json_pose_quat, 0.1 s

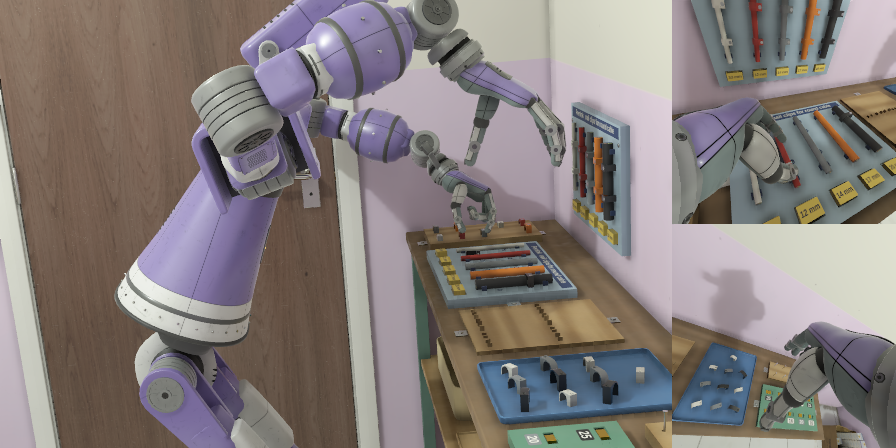R 422 -414 359, 0 0 -100, 96 -29 0, 96, tips 15 -12 123, 21 106 124, 4 106 125, -13 107 122. L 478 299 70, -10 -58 -81, -99 11 5, 24, tips 15 -20 124, 15 -73 125, 6 -43 74, -10 -40 66. Base. Camera 154 -1756 626, 1 97 -25, 100 -3 -8
{"right": {"position": [0.422, -0.414, 0.359], "rotation": [0.001, -0.804, -0.595, -0.002], "gripper": 0.096, "thumb": [0.015, -0.012, 0.123], "index": [0.021, 0.106, 0.124], "middle": [0.004, 0.106, 0.125], "ring": [-0.013, 0.107, 0.122]}, "left": {"position": [0.478, 0.299, 0.070], "rotation": [0.245, 0.642, -0.702, 0.187], "gripper": 0.024, "thumb": [0.015, -0.020, 0.124], "index": [0.015, -0.073, 0.125], "middle": [0.006, -0.043, 0.074], "ring": [-0.010, -0.040, 0.066]}, "base": [0.000, 0.000, 0.000]}

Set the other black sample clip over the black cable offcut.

{"left": {"position": [0.472, 0.303, 0.068], "rotation": [0.293, 0.619, -0.692, 0.229], "gripper": 0.023, "thumb": [0.015, -0.021, 0.124], "index": [0.015, -0.073, 0.126]}}
